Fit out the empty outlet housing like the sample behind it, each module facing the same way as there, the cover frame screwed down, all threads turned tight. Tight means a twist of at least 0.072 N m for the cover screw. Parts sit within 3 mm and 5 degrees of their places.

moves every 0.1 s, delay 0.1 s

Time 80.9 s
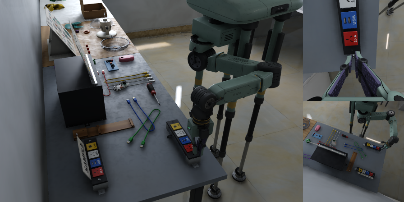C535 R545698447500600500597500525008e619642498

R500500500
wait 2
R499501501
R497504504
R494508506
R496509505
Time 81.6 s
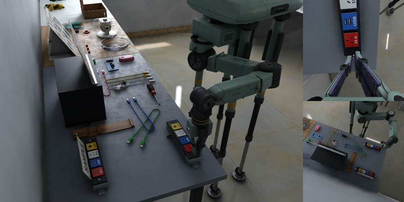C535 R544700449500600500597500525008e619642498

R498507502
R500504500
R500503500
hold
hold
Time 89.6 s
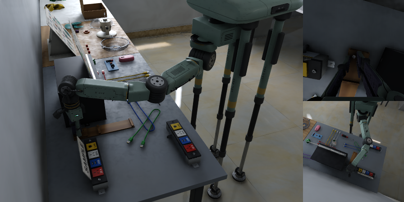C535 R415710489500600500447500585010e504660500

hold
hold
hold
hold
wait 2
R500490500
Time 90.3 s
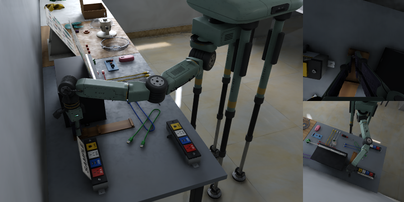C535 R415710489500600500447500585008e504660500

R499480500500500501500
R496471498497498506500
R493467494494495512500e515493487
R488470489491494517500
R485477487490494520500
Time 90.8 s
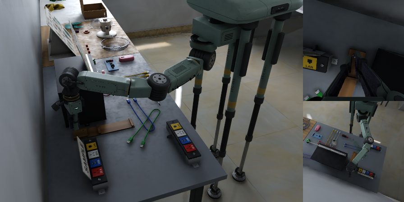C535 R412697487488599493443498582008e509656495

R488484488492495518500
R496490491494496514500
R509495497495495513500
R522498504496494514500
R538500511499491511500
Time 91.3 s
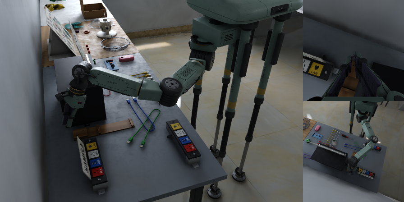C535 R411691483461589477436492577008e525660486

R548502517503488507500
R550502520505488505500
R546501519504490503500e533514492
R539500515503492503500
R531499512501494504500
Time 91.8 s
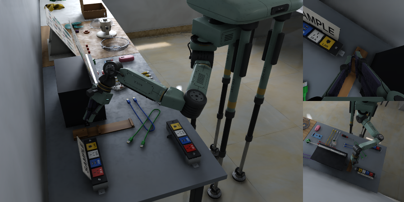C535 R433691491454584473426480564008e543666480

R521498507500497503500
R512498504500498502500
R505499502
hold
R500500500
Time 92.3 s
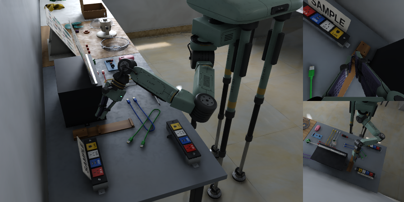C535 R444690495451582470423475559008e552670479

hold
B499501500
B493503500
B483508500
B471514500
B460519500
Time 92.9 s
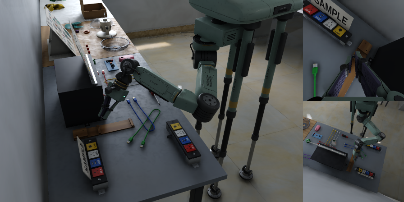C535 R448690496451582470423475559008e555669479

B452523500
B446526500
B444528499
B443528499
B446526500
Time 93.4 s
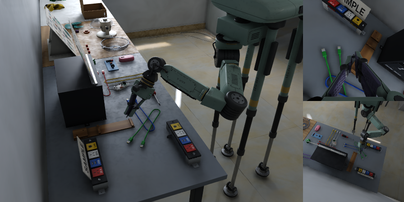C535 R482690499451582470423475559008e590670483

B453522500
B462519500
B472514500
B483508500
hold
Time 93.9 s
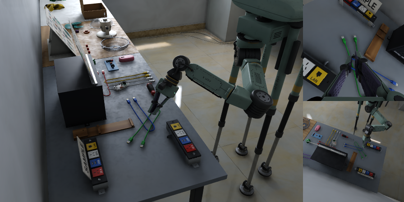C535 R504690502450582470423475559008e612670485

hold
hold
hold
hold
hold
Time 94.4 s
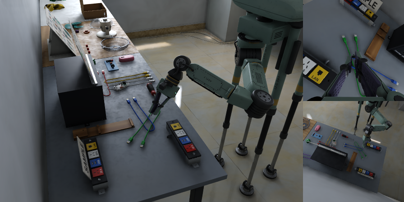C535 R503690502451582470423475559008e611669485

R509500502504498496500
R520500504508495492500
R532498506513491486500
R539497508518487481500e503473497
R539500509519486477500e504455496
